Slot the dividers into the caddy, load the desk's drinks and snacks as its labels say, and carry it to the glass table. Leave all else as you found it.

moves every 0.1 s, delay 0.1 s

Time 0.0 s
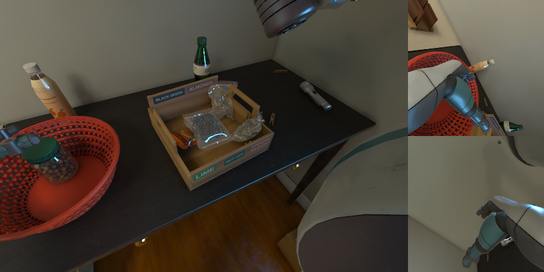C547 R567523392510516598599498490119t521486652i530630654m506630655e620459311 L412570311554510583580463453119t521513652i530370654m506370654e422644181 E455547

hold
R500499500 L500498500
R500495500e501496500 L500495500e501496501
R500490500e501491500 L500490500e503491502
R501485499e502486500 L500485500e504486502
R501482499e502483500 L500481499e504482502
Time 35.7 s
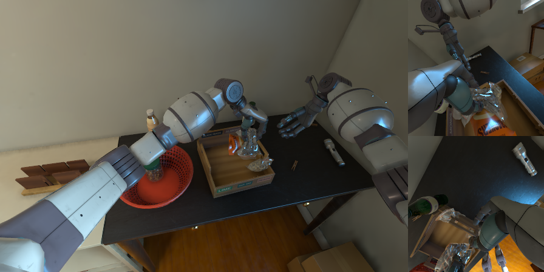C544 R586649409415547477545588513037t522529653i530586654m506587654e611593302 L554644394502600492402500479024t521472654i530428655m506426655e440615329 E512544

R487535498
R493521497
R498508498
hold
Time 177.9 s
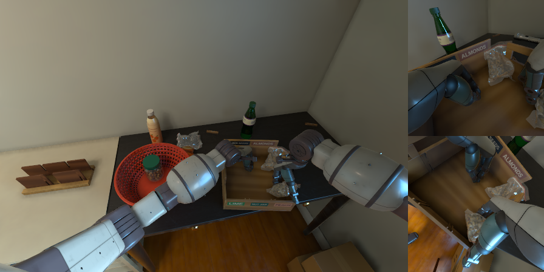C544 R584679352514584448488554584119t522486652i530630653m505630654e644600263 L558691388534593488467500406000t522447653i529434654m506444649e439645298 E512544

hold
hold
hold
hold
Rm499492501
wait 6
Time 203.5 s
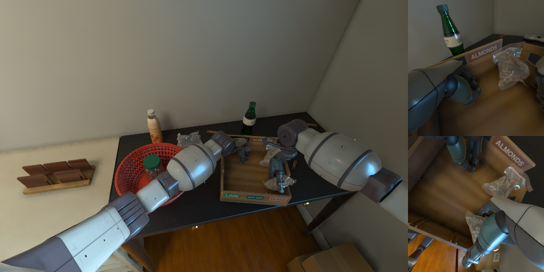C544 R577679361497575434513566574119t522486652i530629654m508637653e633603277 L555692404535593489468501405000t523440650i532431655m507449647e443640307 E512544

R498497497m498489502
R498497497m497487502
R498497498m497489502
R497496498m497488502
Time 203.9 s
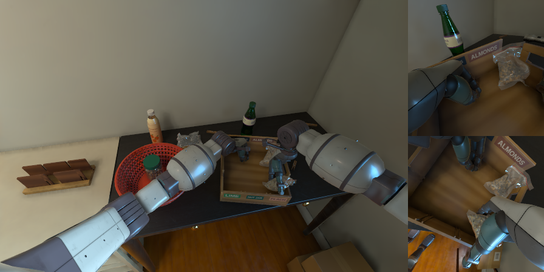C544 R576677358497575434513566574119t521486652i530630653m507635654e634603276 L555692403535593489468501405000t523440650i532431655m507449647e443640307 E512544

R497496498m498487502e503495501 L498527499
R497496497m499486502
R497496496m500485502
R497495496m501483502
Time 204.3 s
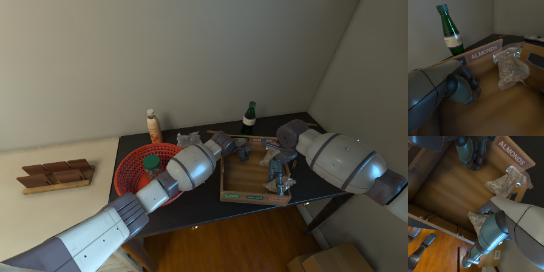C544 R574676356497575434513566574119t521486652i530630653m504636653e635602275 L555691403535593489468501405000t523440650i532431655m507449647e442640307 E512544

R498496496m501485502
R498497495m501485502
R499497494m500485502
R499497495m500484502
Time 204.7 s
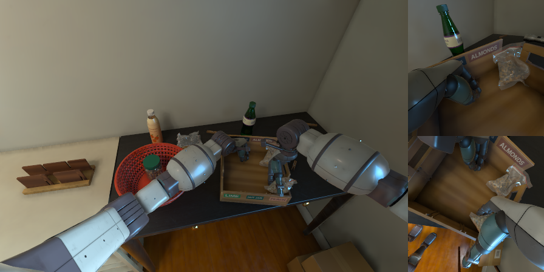C544 R573673354497575434513566574119t521486652i530630654m506633654e637602274 L555692403535593489468501405000t523440650i532431655m507449647e442640307 E512544

R499499496
Rm500481502
Rm500480502
Rm499480502
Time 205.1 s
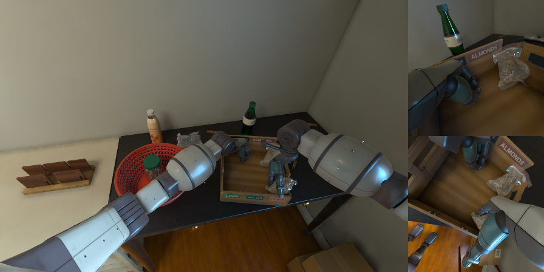C544 R573673353497575434513566574119t521486652i530630654m507632654e637602273 L555692403535593489468501405000t523440650i532431655m507449647e442640307 E512544

hold
hold
hold
hold
hold
hold
Rm498483502
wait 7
Rm499484501
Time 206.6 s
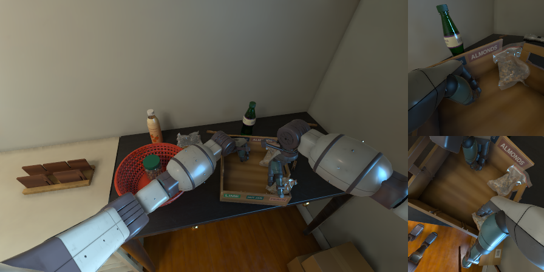C544 R573672353497575434512566574119t521486652i530630654m506629655e637602273 L555692403535593489468501405000t523440650i532431655m507449647e442640307 E512544

hold
Rm499485501
R501502500
hold
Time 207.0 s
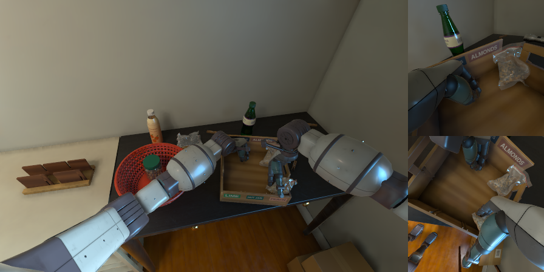C544 R573672353497575434512566574119t521486652i530630654m506629654e637601273 L555692403535593489468501405000t523440650i532431655m507449647e442640307 E512544

hold
Rm499486502
hold
hold
Rm499486502
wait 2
Rm499486501
hold
R501500500497501500500m499487501
R500497499496501500500
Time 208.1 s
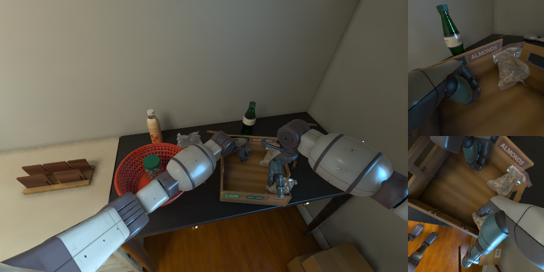C544 R573672353497575434513566574119t521486652i530630654m506630654e637601273 L555692403535593489468501405000t523440650i532431655m507449647e442640307 E512544

R500495499496501500500
R499495498496501500500
R499494498495501500500m499483502
R499494498495501500500
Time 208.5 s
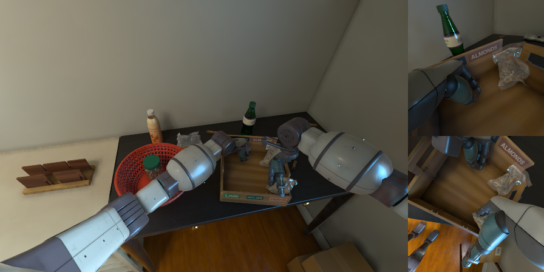C544 R572670352496573431512569572119t521486652i530630653m506635653e637601274 L555691403535593489468501405000t523440650i532431655m507449647e442640306 E512544

R499493498495501500500m499479503
R499493497495501500500m499477503
R498493497495501500500m499474503
R498494497495501500500m499470503
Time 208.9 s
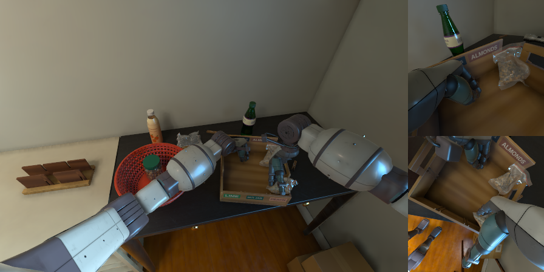C544 R572667351496569428511572569119t521486652i530630653m506641653e636600275 L555691403535593489468501405000t523440650i532431655m507449647e442640306 E512544

R499495497m499468503
Rm498468503
Rm498468502
Rm498467502
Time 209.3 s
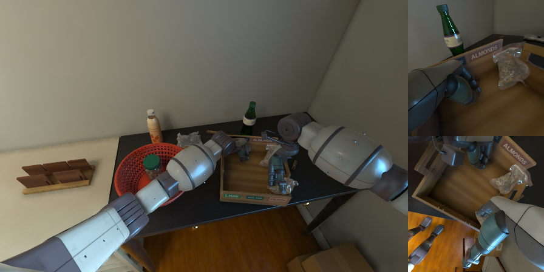C544 R571665350495568427510573567119t521486652i530630654m507636653e636600276 L555691403535593489468501405000t523440650i532431655m507449647e442640306 E512544

Rm498467501
Rm497467501
Rm497467501
Rm498467501
Rm498466501
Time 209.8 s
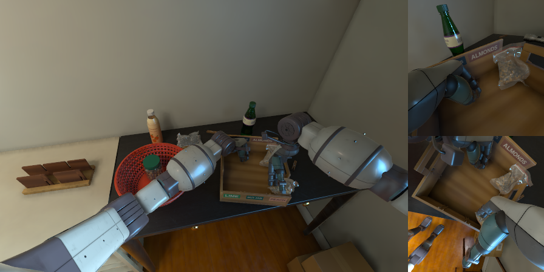C544 R571665350495568427510573567119t521486652i530630654m506633654e636600276 L555691403535593489468501405000t523440650i532431655m507449647e442640306 E512544

hold
Rm498466500
hold
hold
hold
